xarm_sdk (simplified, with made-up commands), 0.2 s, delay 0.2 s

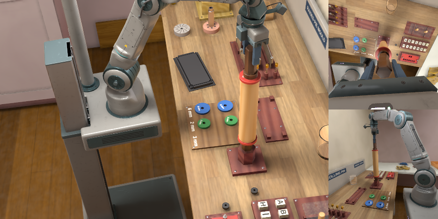R 445 -310 497, 0 0 -100, 19 -98 0, 48. Base. Camera 26 -1505 1520, 8 71 -70, 98 -19 -8
arm.set_servo_cartesian([445.0, -309.5, 496.6, 180.0, 0.1, 10.7])
arm.set_gripper_position(372)
base.move(0.0, 0.0, 0.0)

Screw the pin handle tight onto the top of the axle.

arm.set_servo_cartesian([445.1, -309.6, 496.4, 179.9, 0.1, 62.3])
